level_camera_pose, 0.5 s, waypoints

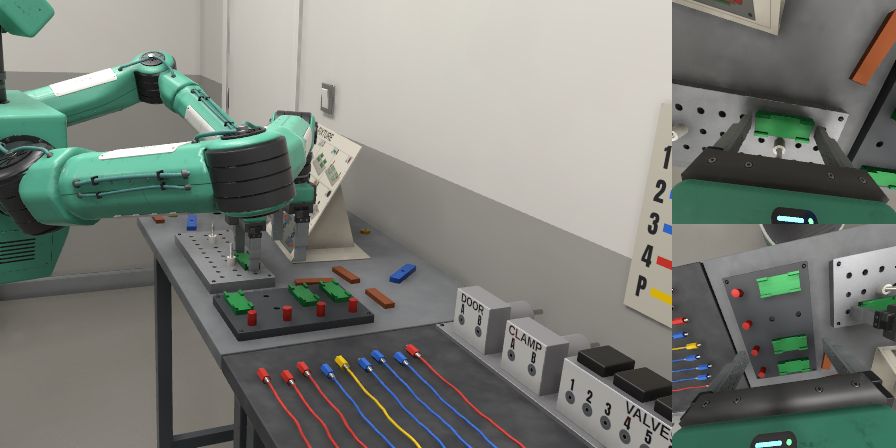R -64 417 1240, 0 100 0, -41 0 91, 110. L -160 511 1418, 0 100 0, 41 0 -91, 92. Base. Camera 549, 2 29 96, 100 -6 0
R484604560500600500459500591110 L460628605500600500541500409092 B500500500

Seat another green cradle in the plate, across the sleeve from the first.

L460604605500600500541500409092
